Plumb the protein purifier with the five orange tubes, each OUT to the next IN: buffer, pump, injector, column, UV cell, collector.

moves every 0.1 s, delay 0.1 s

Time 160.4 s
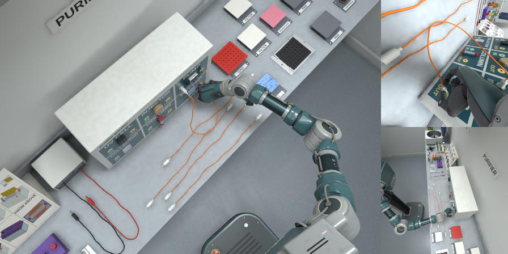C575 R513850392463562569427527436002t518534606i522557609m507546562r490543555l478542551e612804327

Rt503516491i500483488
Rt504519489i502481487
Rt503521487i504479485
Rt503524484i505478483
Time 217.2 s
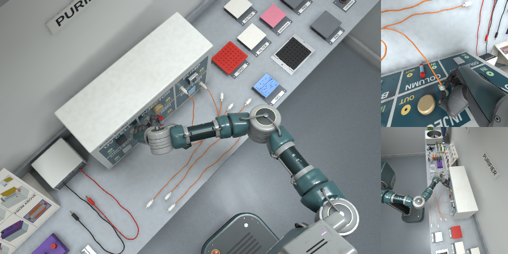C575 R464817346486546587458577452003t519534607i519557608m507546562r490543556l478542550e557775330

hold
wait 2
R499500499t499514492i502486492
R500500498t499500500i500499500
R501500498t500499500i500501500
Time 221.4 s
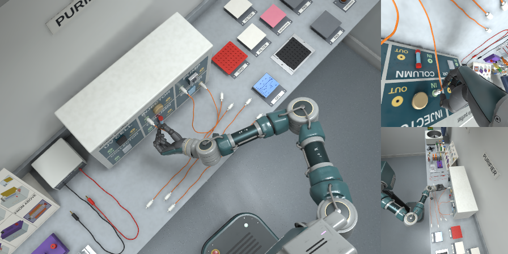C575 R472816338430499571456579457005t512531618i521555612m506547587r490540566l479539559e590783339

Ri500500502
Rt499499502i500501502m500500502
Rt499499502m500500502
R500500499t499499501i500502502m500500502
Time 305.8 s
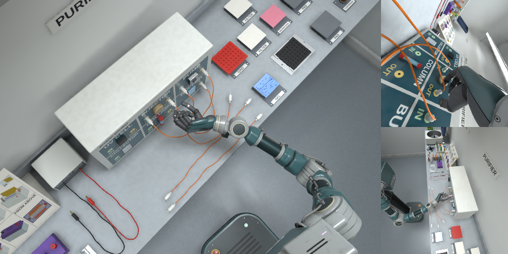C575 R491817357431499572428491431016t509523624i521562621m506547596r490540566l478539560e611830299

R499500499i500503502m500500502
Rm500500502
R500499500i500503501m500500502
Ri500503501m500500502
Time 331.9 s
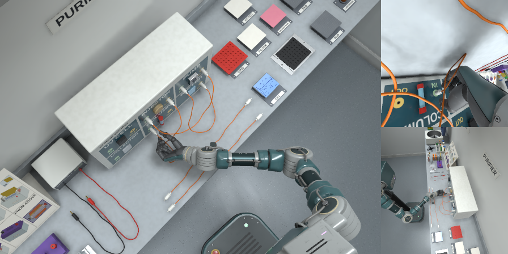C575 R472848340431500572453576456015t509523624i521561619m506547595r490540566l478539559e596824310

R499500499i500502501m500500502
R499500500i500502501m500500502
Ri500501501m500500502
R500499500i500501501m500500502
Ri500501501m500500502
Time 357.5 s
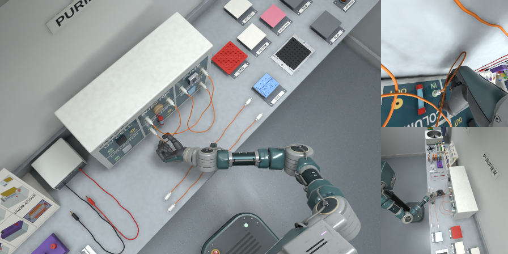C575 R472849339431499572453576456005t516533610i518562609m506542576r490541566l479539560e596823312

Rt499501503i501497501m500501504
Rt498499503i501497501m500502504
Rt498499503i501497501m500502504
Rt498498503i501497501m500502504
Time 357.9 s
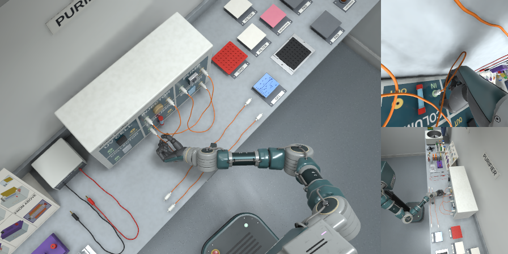C575 R472849339431499572453576456003t515534614i519560610m505544580r490541566l479539560e596823312

Rt499498503i501497501m500502504
Rt499498502i501497500m500502504
Rt499499502i501497501m500502504
Rt499499502m500501503
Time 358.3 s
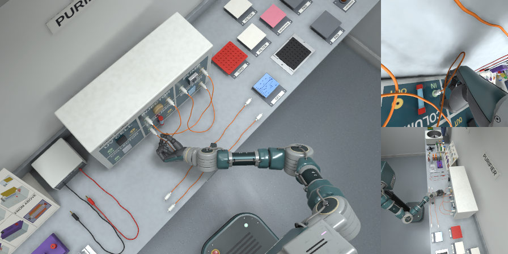C575 R472849339431499572453576456005t513531618i521556611m506546585r490541566l478539560e596823312

Rt499499502i500500501m500500503
Rt499499502i500501502
Rt499498501m500500502
Rt499498501i500501502m500500502
R500499499i500502502m500500502
R500499500t499499501m500500502
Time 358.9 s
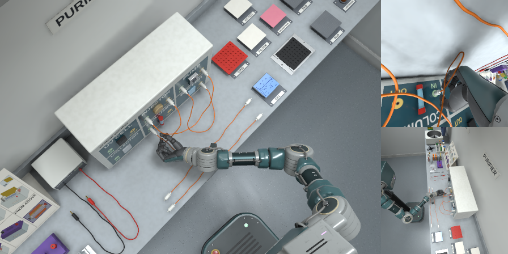C575 R472849339431499572453576456008t511528621i521556614m506547591r490541566l479539560e596823312

Rt499497502i500502502m500500502
R500500500t499496502m500500502
Ri500501502m500500502
R499500500t499498501i499501501m500500502
Ri499502502m500500502
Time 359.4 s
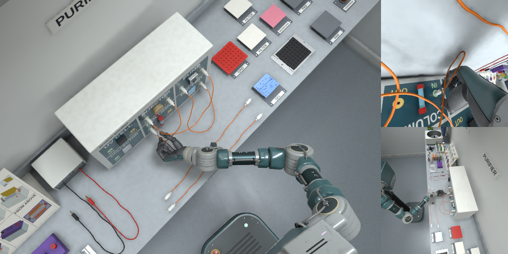C575 R472849339431499572453576456014t509524623i521559617m506547594r490541566l479539560e596823312

Rm500500502
R500500499m500500502
R500500500i500502501m500500502
Ri500502501m500500502
R500500500i500502501m500500502
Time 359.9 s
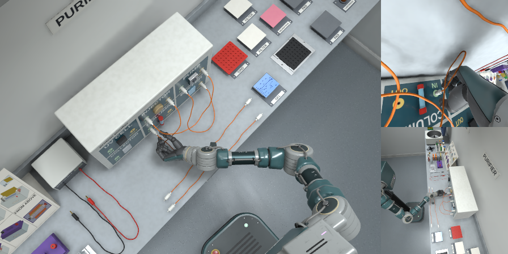C575 R472849340431499572453576456016t509523624i520561619m506547597r490541566l479539560e596823312

R500500500i500501501m500500502
Ri500501501m500500502
R500500500m500500502
Ri500501501m500500502
Ri500501501m500500502
Ri500502501m500500502
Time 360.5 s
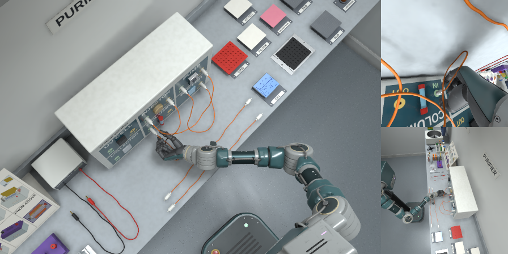C575 R472849340431499572453576456017t508523624i520564621m505547601r490541566l479539560e596822312

Ri500502501m500501502
Rm500501502
Rm500501502
Ri500501501m500500502
Rm500500502
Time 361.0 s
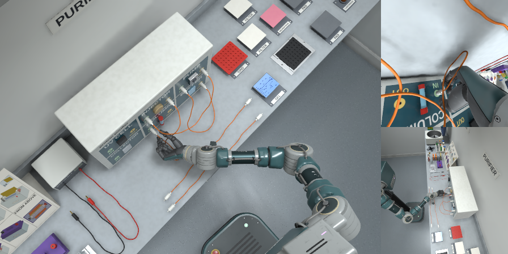C575 R472849340431499572453576456019t508523624i520566622m505548604r490541566l479539560e596822312

Ri500501501m500500502
Ri500502501m500501502
Rm500501502
Ri500502501m500501502
Rm500500502
Ri500502501m500500502
Rm500501502
Rm500501502
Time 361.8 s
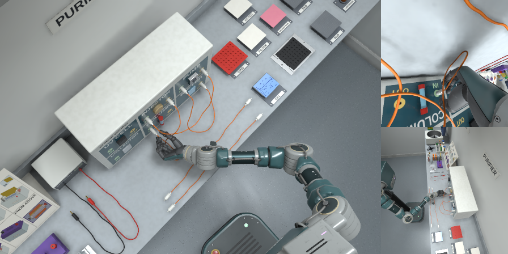C575 R472849340431499572453576456021t508523624i520570625m505549610r490541566l479539560e596823312

Rm500501502
Rt500505501i501497500m500496500
Rm500496500
Rt500506501i501497501m500497501
Rt502509500i501497501m500500502
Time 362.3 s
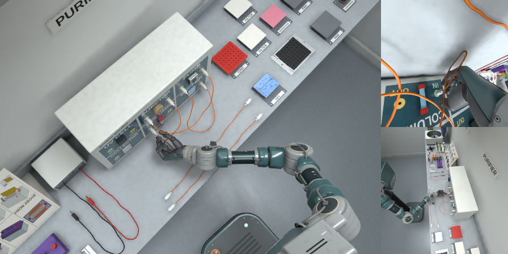C575 R472849340431499572453576456015t508527625i521568625m505546611r490541566l479539560e596823312

Rt502509499i500497500m500501502
Rt502507499i500497500m500501502
Ri500497500m500501502
Ri500497500m500501502
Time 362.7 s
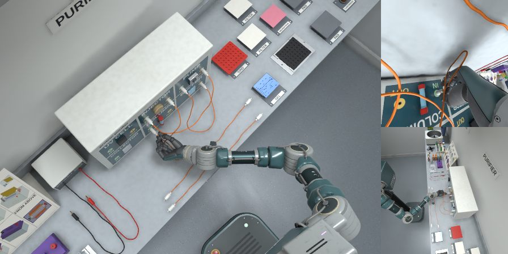C575 R472849340431499572453576456005t510536624i522564626m505547614r490541566l479539560e596822312

Ri500497500m500501502
Ri500497500m500501502
Ri500497500m499501502
Ri500497500m499501502
Ri499497500m499501502
R499500499i499497500m500502502
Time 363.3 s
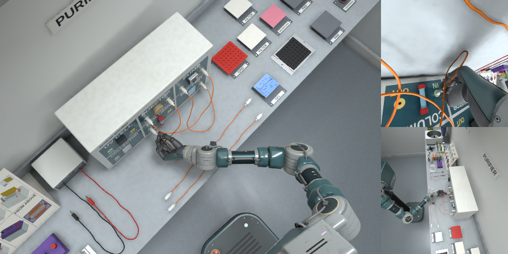C575 R472849340431499572453576456002t511537624i522559626m504549618r490541566l478539560e596822312

Ri500497500m500502502
R499499499m500502502
hold
R500499500m500501502
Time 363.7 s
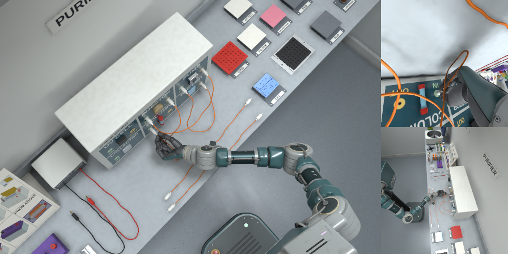C575 R472849341431499572453576456002t511537624i521556626m504551620r490541566l479539560e596822312

Rm500501502
Rm500501502
R499500499m500502502
Rm500502502
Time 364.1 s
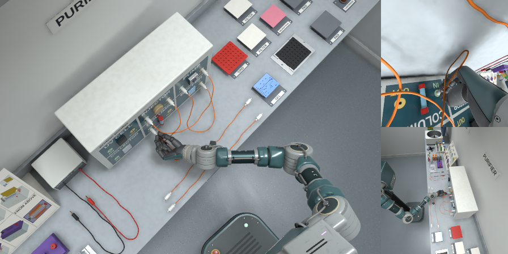C575 R472849341431499572453576456002t511537624i522556626m504552622r490541566l479539560e596822312

R499499499m500502502
R499499500m500502502
hold
Rm500501501
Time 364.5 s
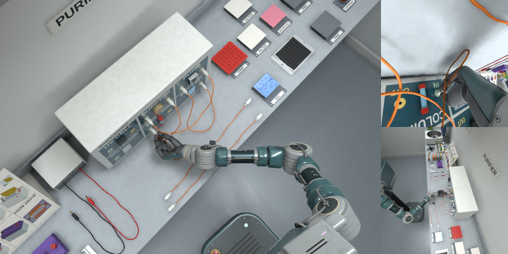C575 R471849341431499572453576456004t511537624i522556626m504556625r490541566l479539560e595822313

Rm500502501
hold
Rm500501500
hold
Rt500503500i499498499m500498500
Ri499497499m500496498
Ri500497499
hold
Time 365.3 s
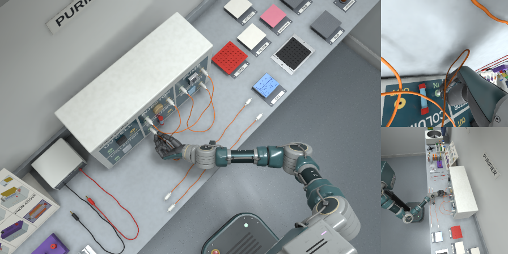C575 R471849341431499572453576456000t511540624i521553625m504553624r490541566l479539560e595822313

Ri500498499
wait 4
Rm500499500
Rm500498500
hold
Rm500498499
hold
Rm500500499
hold
hold
R500499498
hold
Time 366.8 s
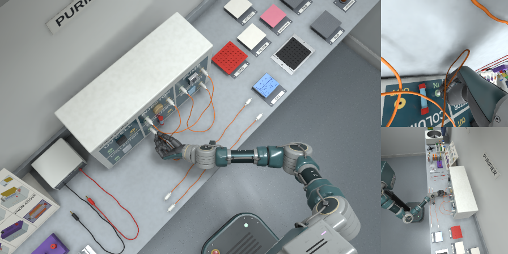C575 R471849341431499572453576456000t511540624i521552624m504552623r490541566l479539560e595822313

hold
hold
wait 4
R499499498498503498500
R499499498497506497500
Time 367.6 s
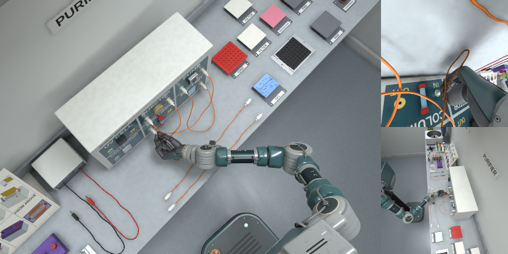C575 R471849341431500573453576456000t511540624i521552624m504552623r490541566l479539560e595822313

R499498498496507496500
R500499498496507496500
R499499500
Rm500500501
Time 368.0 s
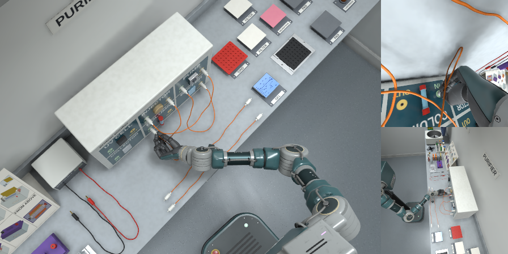C575 R471849341439508579453576456000t511540624i521552624m504552623r490541566l479539560e592823311

Rm501500501
Ri500501500
Rm501500501
R498499500
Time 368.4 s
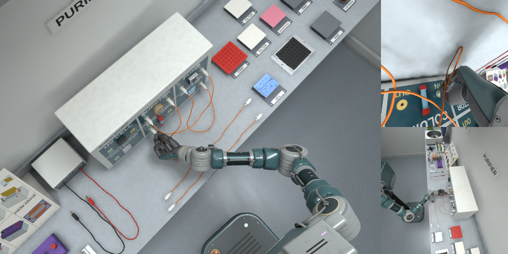C575 R471849341439508579453576456000t511540624i521552624m505552624r490541566l479539560e591823311

R497499500i500501501m499500500
R496499501
Rm498502500
Rm499503500
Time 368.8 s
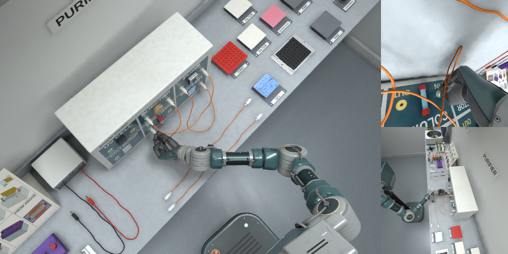C575 R470849341439508579453576456000t511539624i521553625m504551623r490541566l479539560e590823311

Ri499499500m499504501
Ri499498499m500505503
Rm501506504
Ri500498498m503506505
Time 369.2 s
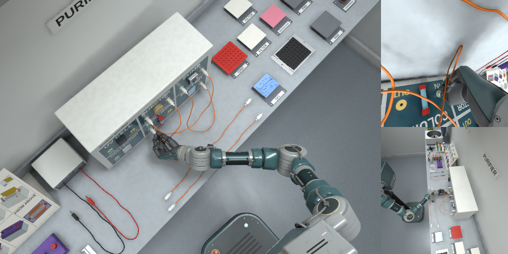C575 R470849341439508579453576456000t511540624i520553625m504552622r490541566l479539560e590823311

Ri501497498m503505505
Ri501495497
Ri500494497m501506505
Ri499494498m498509505
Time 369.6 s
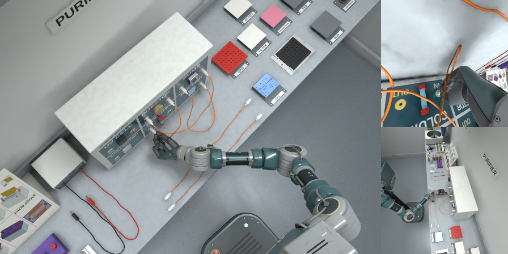C575 R470849341439508579453576456000t511539624i522552623m506550623r490541566l479539560e590823311

Ri498495499m497511505
Rm496513505
R497499502i498497500m495515505
R496499502i499499501m495515504
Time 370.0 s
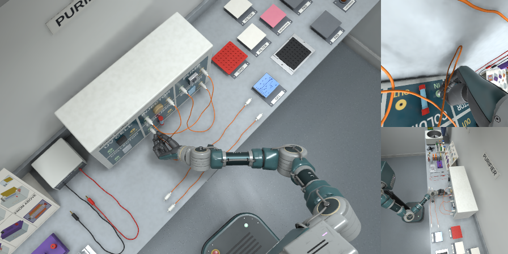C575 R470849341439508579453576456000t511539624i520549623m503552624r490541566l479539560e590823311

R494499503i500502501m497514504
R494499504i501502500m501510504
R495498505i501502500m503503504
Ri502504500m504493501
